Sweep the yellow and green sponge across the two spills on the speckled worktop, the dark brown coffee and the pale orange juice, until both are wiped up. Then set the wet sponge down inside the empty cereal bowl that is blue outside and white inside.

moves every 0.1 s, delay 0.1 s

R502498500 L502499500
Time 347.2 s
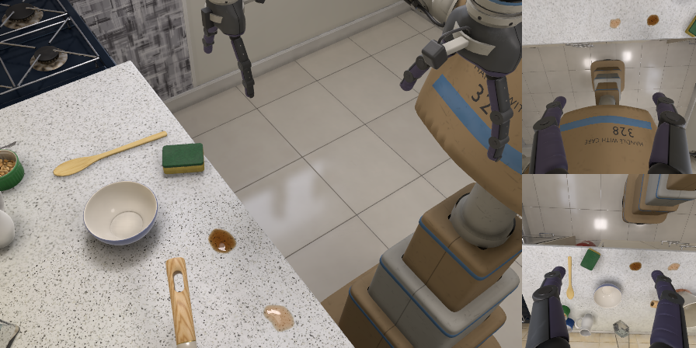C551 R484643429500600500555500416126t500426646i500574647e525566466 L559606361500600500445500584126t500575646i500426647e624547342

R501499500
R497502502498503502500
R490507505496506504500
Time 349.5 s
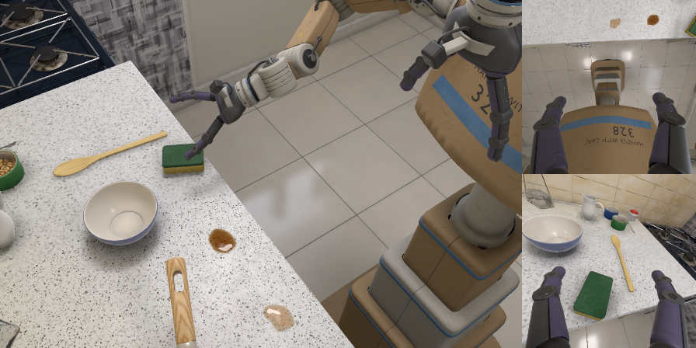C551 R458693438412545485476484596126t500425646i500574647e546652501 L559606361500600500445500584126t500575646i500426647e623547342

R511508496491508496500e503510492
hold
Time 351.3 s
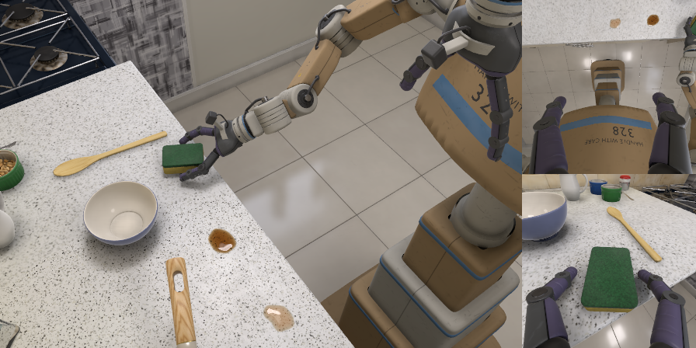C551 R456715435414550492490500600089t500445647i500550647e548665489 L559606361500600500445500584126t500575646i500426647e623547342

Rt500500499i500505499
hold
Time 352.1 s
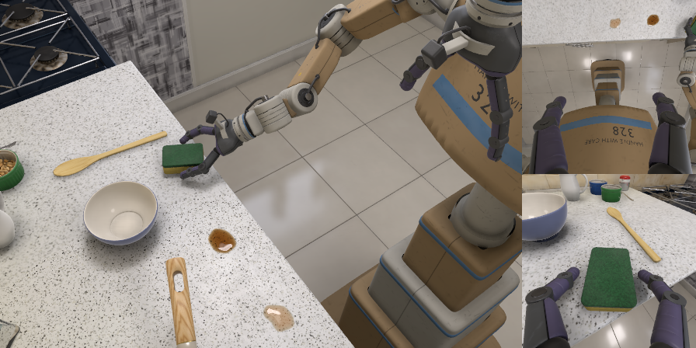C551 R456714435414550492490500600088t500447646i500552646e548665489 L559606361500600500445500584126t500575646i500426647e623547342

R501499500t500513500i500488500
R501500500
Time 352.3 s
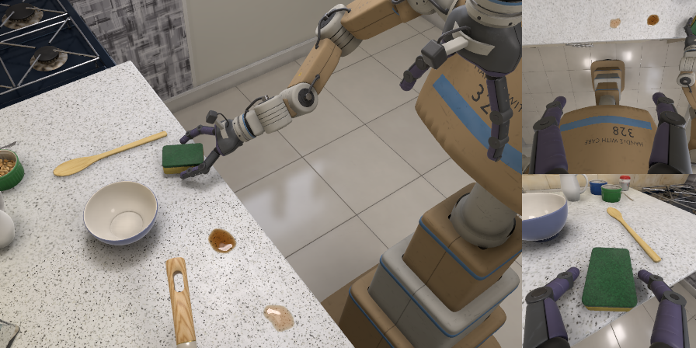C551 R456714435414550492490500600088t500447646i500552647e548665489 L559606361500600500445500584126t500575646i500426647e623547342

Rt500511500i500488500
Ri500488500
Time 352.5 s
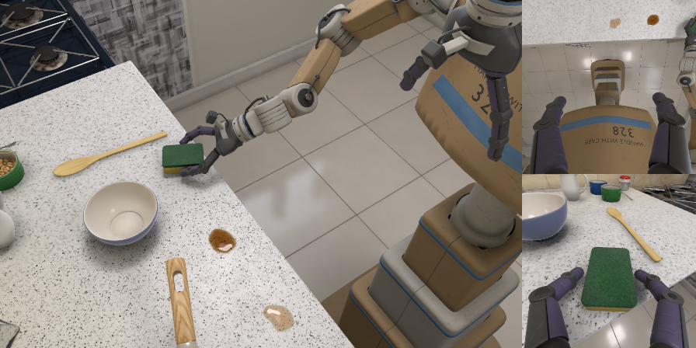C551 R456714435414550492490500600071t500457646i500544647e548665489 L559606361500600500445500584126t500575646i500426647e623547342

R501498500t500502500i500488500
Rt500508500i500488500
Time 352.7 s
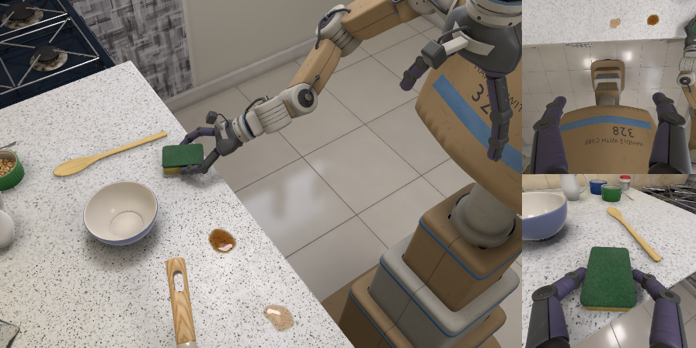C551 R456715435414550492490500600062t500460646i500539647e548665489 L559606361500600500445500584126t500575646i500426647e623547342

Rt500511500i500488500
Rt500512500i500489500
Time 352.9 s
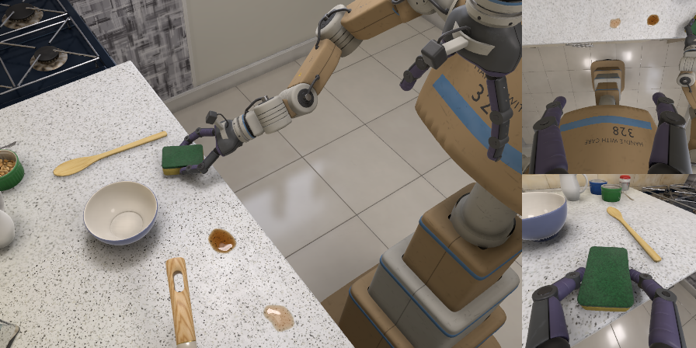C551 R456715435414550492490500600057t500460646i500534647e548665489 L559606361500600500445500584126t500575646i500426647e623547342

Rt500501500i500498499
Rt500505499i500491498
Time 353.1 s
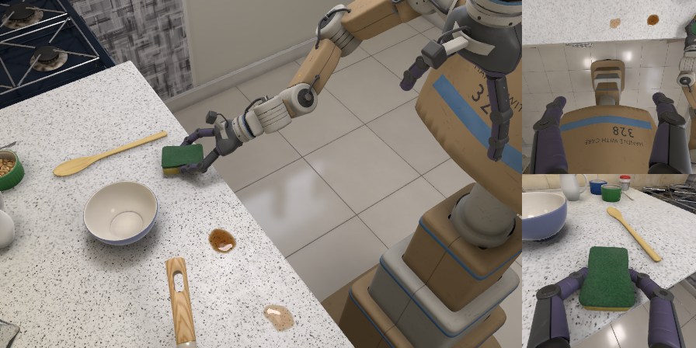C551 R456715435414550492490500600049t500466646i500531648e548665489 L559606361500600500445500584126t500575646i500426647e623547342

R501497499t500507498i500488497
R502490497
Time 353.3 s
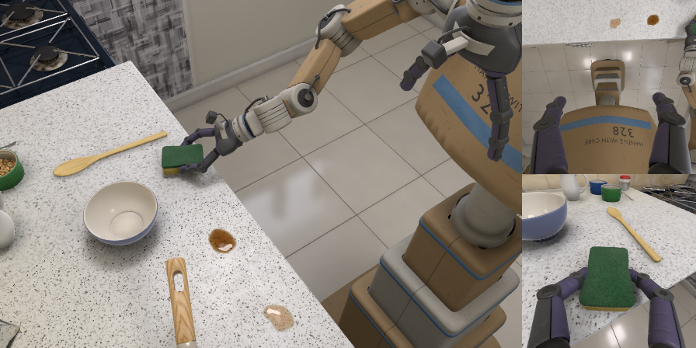C551 R456715435414550492490500600051t500464647i500532647e548665489 L559606361500600500445500584126t500575646i500426647e623547342

R504481494500500499500
R507474485500500497500
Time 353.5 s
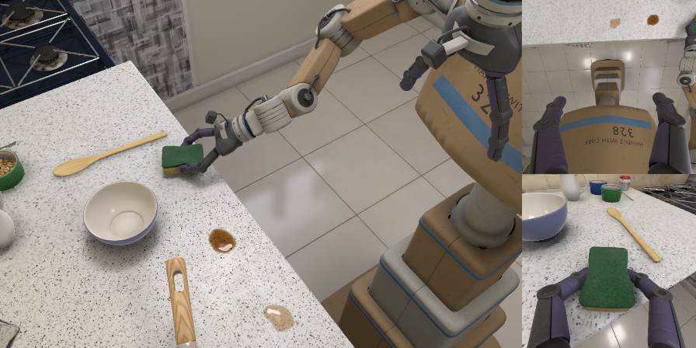C551 R456713435414550492490500600045t500467646i500528647e547665489 L559606361500600500445500584126t500575646i500426647e623547342

R511473473500500495500
R515481461501500493500e488507478
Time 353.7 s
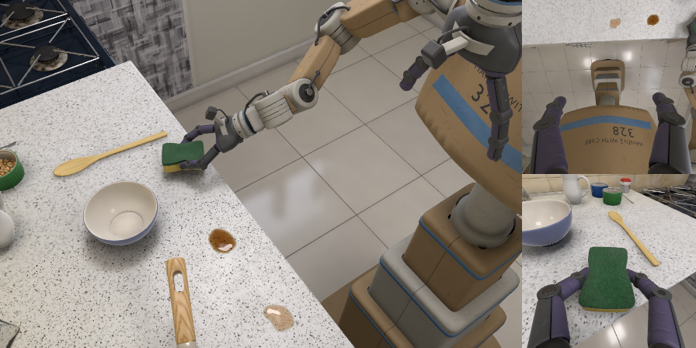C551 R457709433415552492490500600043t500467646i500527647e547664489 L559606361500600500445500584126t500575646i500426647e623547342

R517492454501500492500e485511468
R518497450501500491500e484511462
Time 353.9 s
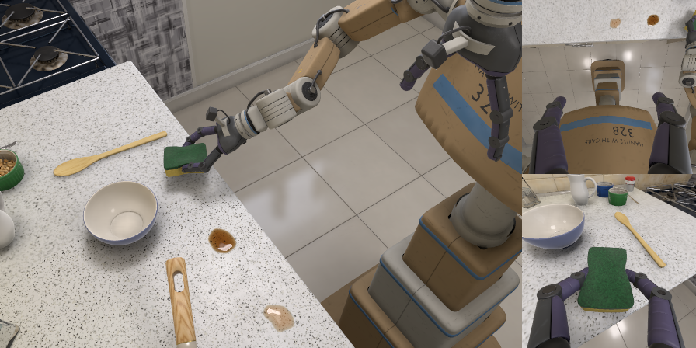C551 R461704423418557492490500600043t500468646i500527647e543667482 L559606361500600500445500584126t500575646i500426647e623547342

R518500452501500491500e484508461
R517504457501500492500e487506463
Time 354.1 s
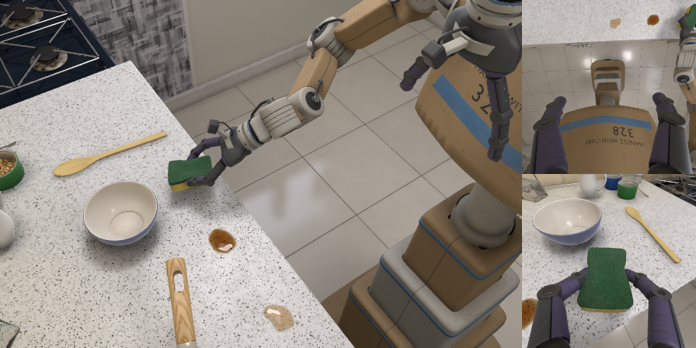C551 R463705415421561492490500600043t500468646i500527647e541668478 L559606361500600500445500584126t500575646i500426647e623547342

R516510462501500493500e493507466
R512515473500500494500e501509474
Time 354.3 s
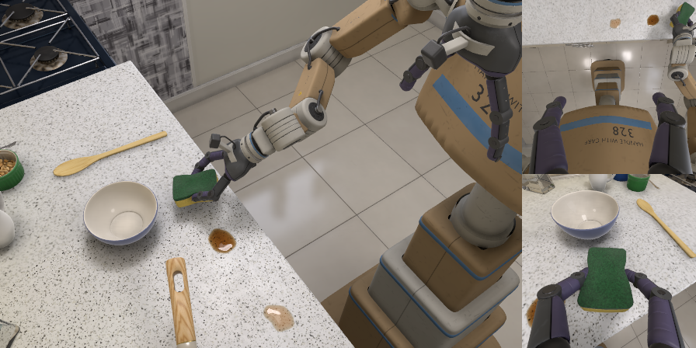C551 R466706406425565493490500600043t500468646i500527647e537668470 L559606361500600500445500584126t500575646i500426647e623547342

R509518481500500496500
R507517487500500497500
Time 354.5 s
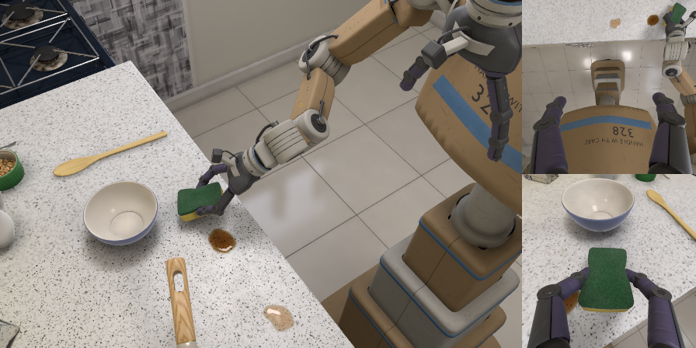C551 R469710400428569493491500600043t500468646i500527647e537671463 L559606361500600500445500584126t500575646i500426647e623547343

R506515490
R504508494
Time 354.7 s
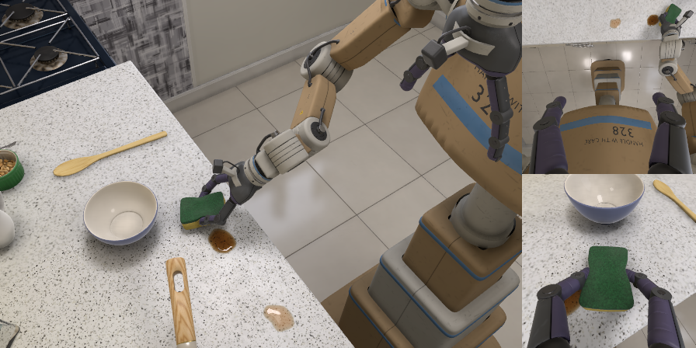C551 R470714397429570494491500600043t500468646i500527647e538672460 L559606361500600500445500584126t500575646i500426647e623547343

hold
hold
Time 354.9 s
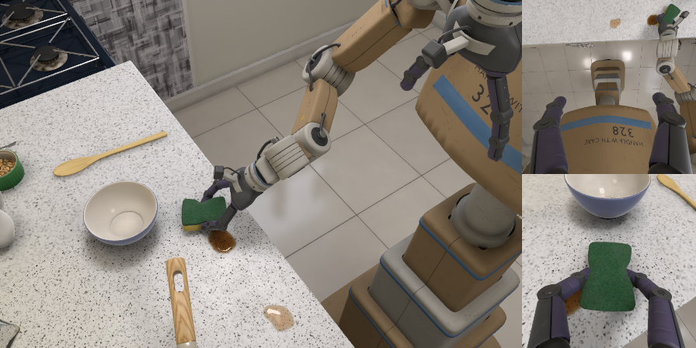C551 R470715396429570494491500600042t500468645i500527647e538672460 L559606361500600500445500584126t500575646i500426647e623547343

R502500500
R503500499500498500500
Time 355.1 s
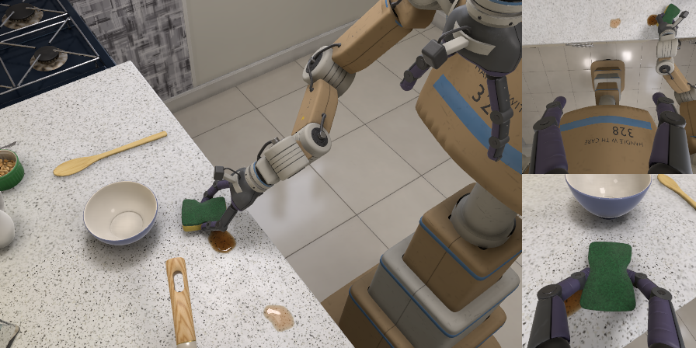C551 R470715396429570494491500600042t500468645i500527647e538672460 L559606361500600500445500584126t500575646i500426647e623547343

R507500493500494500500
R512500485500490500500
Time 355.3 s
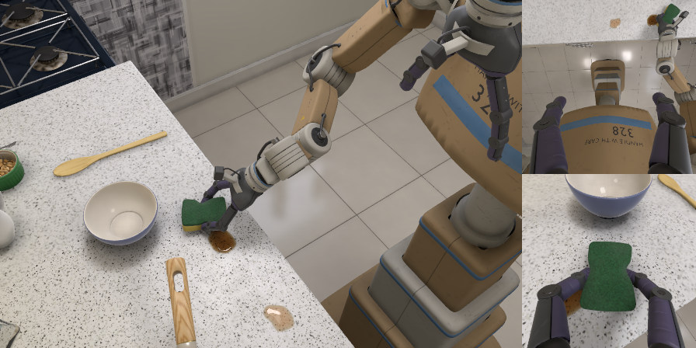C551 R470716396429570493490500600042t500468645i500527647e539672460 L559606361500600500445500584126t500575646i500426647e623547343

R517499479500486500500
R519499476500484500500
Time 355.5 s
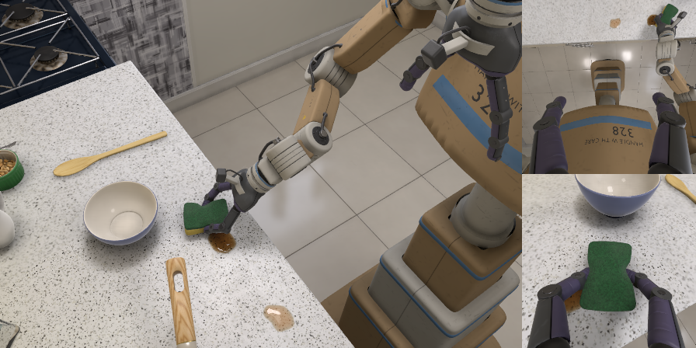C551 R472716393430570489484500599042t500469645i500527647e540673460 L559606361500600500445500584126t500575646i500426647e623547343

R520499475500483500500
R520500475500483500500
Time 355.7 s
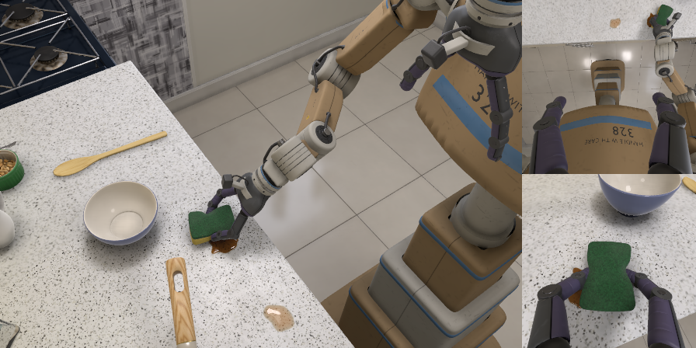C551 R476716389432571481473500596042t500469645i500527647e542674461 L559606361500600500445500584126t500575646i500426647e623547342

R520500476500483500500e512506499
R519500475500483500500e510505498
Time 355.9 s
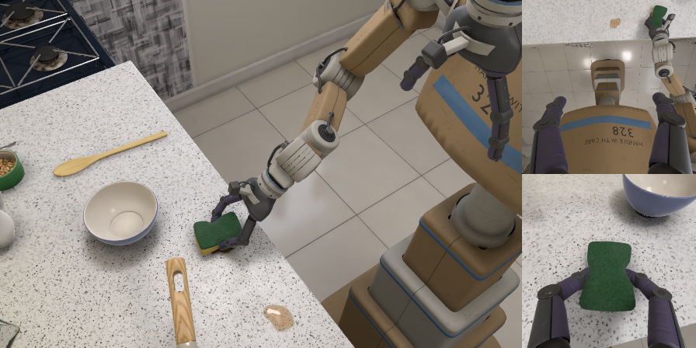C551 R479716383434571474463500593042t500469645i500527647e545676460 L559606361500600500445500584126t500575646i500426647e623547342

R519500475500483499500e510505496
R520500475500482499500
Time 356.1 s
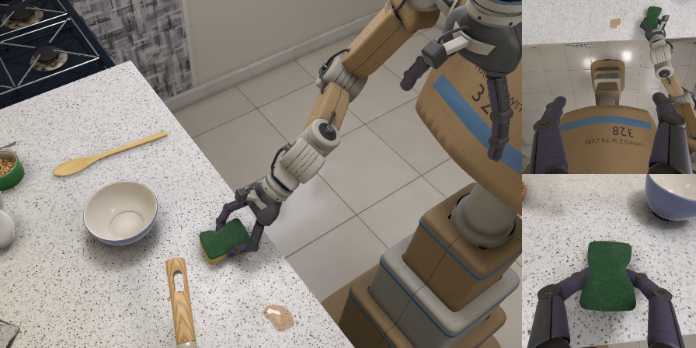C551 R484716377439571465450499586042t500469645i500527647e547677459 L559606361500600500445500584126t500575646i500426647e623547343

R520499475499483500500t500504500
R520500475499483500500
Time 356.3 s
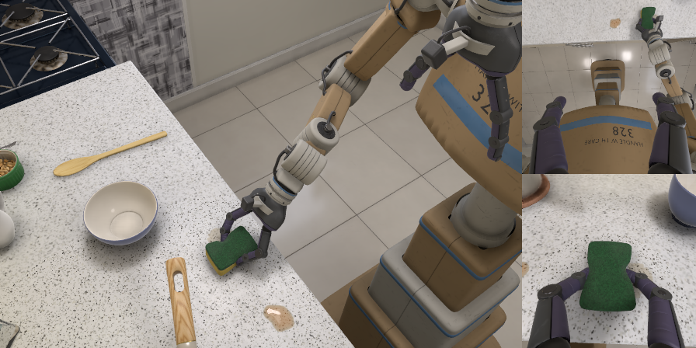C551 R486716373442571459442500581042t500469645i500528647e548678459 L559606361500600500445500584126t500575646i500426647e623547343

R520500475500482500500
R519500476500483500500
